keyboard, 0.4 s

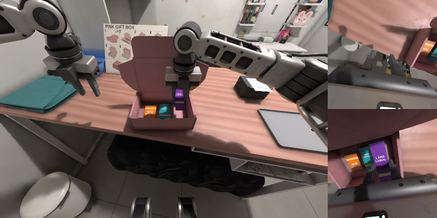R 62 282 340, 1 100 9, 100 -1 -2, 35. L -260 232 310, -8 99 9, 100 9 0, 40. Base. Head 0 46. Camera 385, 0 72 70, 100 0 0

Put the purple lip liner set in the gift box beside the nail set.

R> a1 f53 w1 x2
